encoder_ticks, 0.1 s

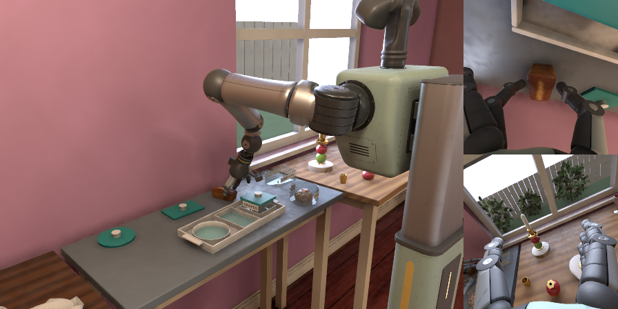R joints -36 4 83 136 -59 13 159, 317 -521 274, 100 -4 -7, -6 -95 -30, 126, tips 0 -75 145, 23 74 147, 0 74 147, -23 74 147. L joints 99 18 -127 98 -56 -21 98, 602 125 42, 42 10 -90, -32 94 -5, 51, tips 0 36 145, 23 -102 129, 0 -33 147, -23 -102 129. Torso joints 755. Base. Camera -482 1011 631, 74 -61 -30, -64 -77 -1
1644,2092,2988,3591,1375,2201,3861,126,0,-75,145,23,74,147,0,74,147,-23,74,147,3178,2255,609,3162,1410,1808,3162,51,0,36,145,23,-102,129,0,-33,147,-23,-102,129,755,0,0,2048

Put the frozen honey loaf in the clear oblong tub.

1644,2090,2987,3590,1375,2201,3859,126,0,-75,145,23,74,147,0,74,147,-23,74,147,3153,2265,631,3154,1400,1789,3145,42,0,31,145,23,-102,130,0,-28,147,-23,-102,130,756,0,0,2048
